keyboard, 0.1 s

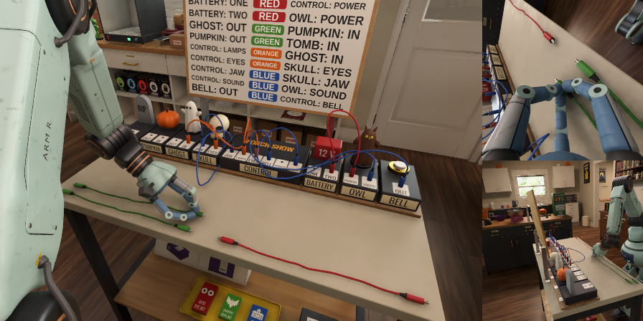R -114 472 479, 71 67 -21, -64 74 22, 2, tips 0 -6 141, 10 1 143, -10 2 143. Base. Camera 491, 0 56 83, 100 0 0

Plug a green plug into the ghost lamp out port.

> a2 r12 w3 i4 e3 j1 x2
